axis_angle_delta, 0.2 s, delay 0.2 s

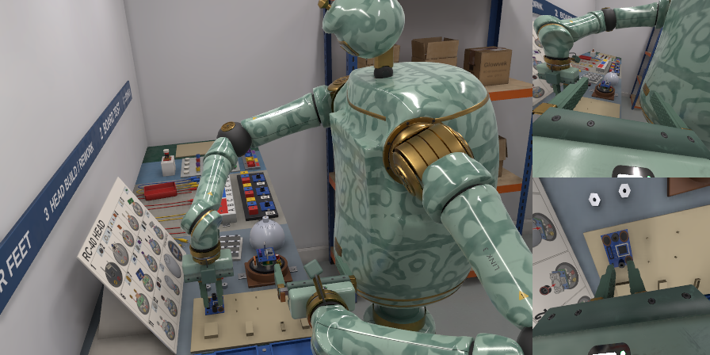R 445 -25 40, -1 -2 -100, -100 -2 1, 22. L 243 144 208, 2 -100 -1, -100 -2 0, 110. Base. Camera 380 923 718, -8 -92 -37, -99 11 -7

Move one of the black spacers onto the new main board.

right position: 0.0 -0.1 -0.4; rotation: 0.64 -0.72 -0.26 0.3
left position: 0.0 0.0 0.0; rotation: -0.31 -0.91 0.29 0.1
